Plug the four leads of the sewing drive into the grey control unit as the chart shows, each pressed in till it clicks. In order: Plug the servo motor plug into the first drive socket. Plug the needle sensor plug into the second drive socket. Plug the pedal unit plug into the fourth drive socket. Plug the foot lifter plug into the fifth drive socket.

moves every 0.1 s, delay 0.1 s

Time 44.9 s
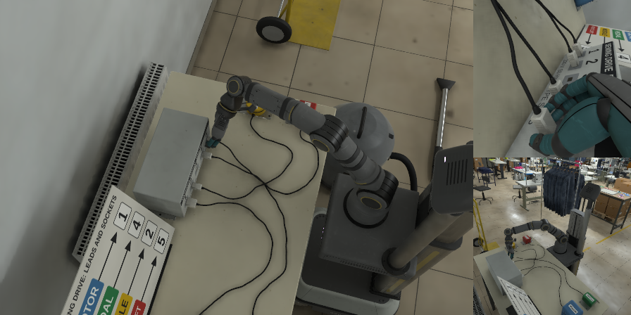C565 R479895450464593510470499405028t513519604i518560605m504560605e563841426

R520467492t500492500i500508500m500508500
R527462491t500491500i500509500m500509500
R536462489
R541465489
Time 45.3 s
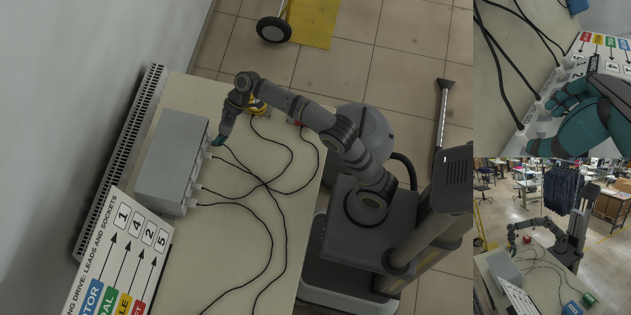C565 R488883447464593510470499405045t513511604i518569605m504569605e572833421

R543469489
R542471489
R536475490
R529480492
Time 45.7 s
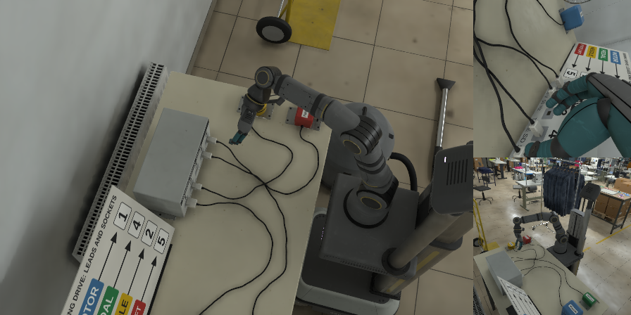C565 R501874444463592510470499405048t513509604i518570605m504570605e581826417

R517488495
R508494499
hold
hold
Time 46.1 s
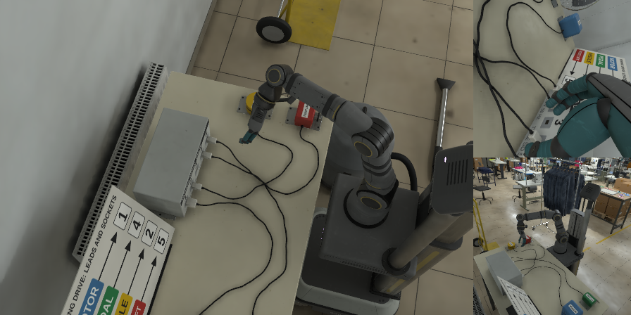C565 R507870443464593510470499405048t513509604i518570605m504570605e588823414

hold
hold
hold
hold
R499500501
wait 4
